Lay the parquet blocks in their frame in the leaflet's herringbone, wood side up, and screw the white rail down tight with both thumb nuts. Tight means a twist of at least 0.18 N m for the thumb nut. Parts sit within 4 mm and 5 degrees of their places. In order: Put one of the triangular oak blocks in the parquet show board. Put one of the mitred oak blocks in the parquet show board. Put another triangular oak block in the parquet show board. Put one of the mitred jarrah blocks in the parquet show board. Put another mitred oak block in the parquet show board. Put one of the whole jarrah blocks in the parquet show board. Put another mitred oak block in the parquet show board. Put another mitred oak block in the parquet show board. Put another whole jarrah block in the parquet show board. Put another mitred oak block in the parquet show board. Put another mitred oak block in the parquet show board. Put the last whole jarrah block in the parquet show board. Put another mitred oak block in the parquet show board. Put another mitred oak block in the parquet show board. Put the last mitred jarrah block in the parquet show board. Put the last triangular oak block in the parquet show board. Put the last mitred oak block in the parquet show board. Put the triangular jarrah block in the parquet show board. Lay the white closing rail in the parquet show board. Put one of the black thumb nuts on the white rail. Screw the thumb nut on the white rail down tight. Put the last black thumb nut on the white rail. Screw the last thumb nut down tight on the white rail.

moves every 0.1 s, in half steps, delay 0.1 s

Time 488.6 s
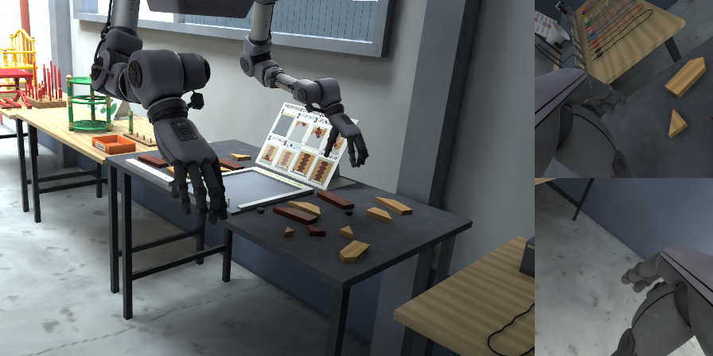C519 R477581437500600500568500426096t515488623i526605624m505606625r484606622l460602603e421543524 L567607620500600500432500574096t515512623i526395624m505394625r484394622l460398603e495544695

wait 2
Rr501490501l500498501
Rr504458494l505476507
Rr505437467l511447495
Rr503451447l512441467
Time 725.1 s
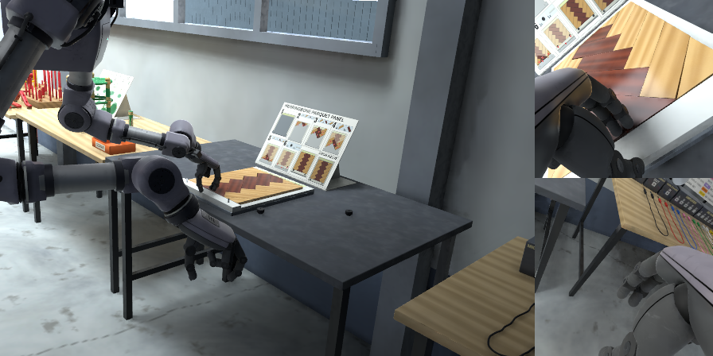C519 R483624459500600500598500521056t515511624i524582625m505582625r489540566l473538559e381571433 L461649651499600499426499433034t515478624i523429625m505429625r488458556l472461551e369582606

Lt500504500i500495500m500495500r500501507
Lr500501508l500501505
Ll500501504
Lr500500503l500501504
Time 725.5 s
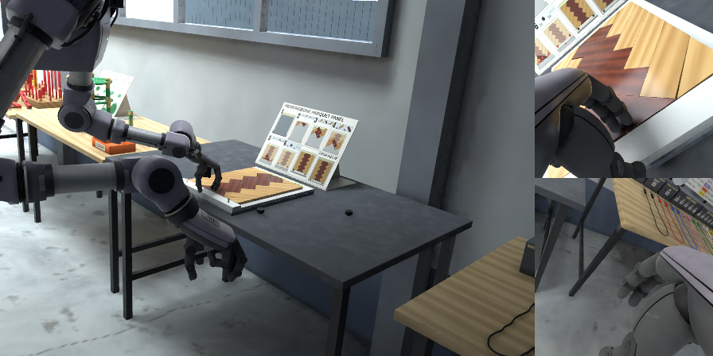C519 R483624459500600500598500521056t515511624i524582625m505582625r489540566l473538559e381571433 L461649651499600499426498433043t515482624i523424625m505424625r489460564l473462557e369582606

hold
Lr500500501l500500501
hold
hold
Lt500501500
hold
L498500500
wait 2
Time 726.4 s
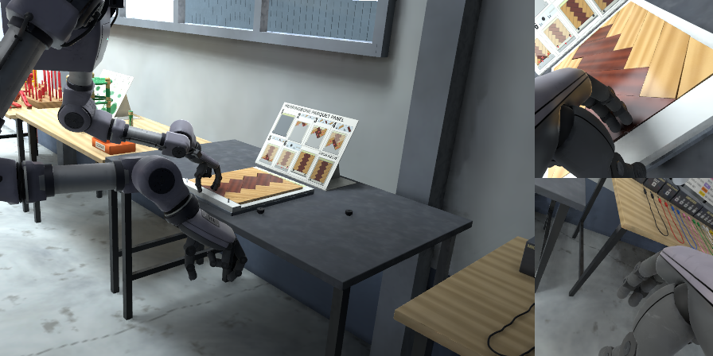C519 R483624459500600500598500521056t515511624i524582625m505582625r489540566l473538559e381571433 L461649651499600499426498433044t515483624i523424625m505424625r489460566l473463559e369582606

hold
L500488500
L500476500
L500462502
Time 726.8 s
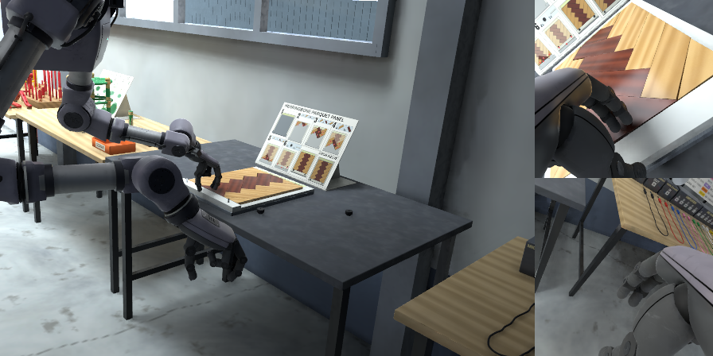C519 R483624459500600500598500521056t515511624i524582625m505582625r489540566l473538559e381571433 L461647651499600499426499433044t515483624i523424625m505424625r489460566l473463559e368582607

L504456499500502500500t500499500i500502500m500502500
L530464486500510500500i500501500m500501500
L561480470500518500500t501494500i500503500m500503500l500500499
L593488454500528498500t500499500i500501500m500501500l500499500
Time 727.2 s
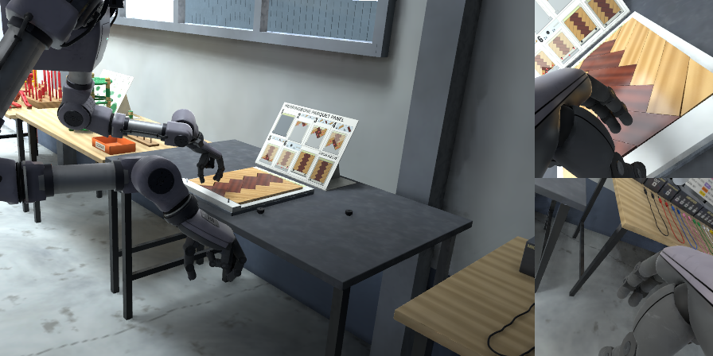C519 R483625459500600500598500521056t515511624i524582625m505582625r489540566l473538559e381572433 L467639648499600500421499438040t515481624i523426625m505425625r489460566l473463559e372583607

L610490445500536498500t500499500i500501500
L618496444500538500500t500493499i500505499m500504499r500500499l500500499
L621504442500538500500t500500501i500501500m500501500r500500501l500501500
L610510447500534498500t500497500i500502500m500502500r500501500
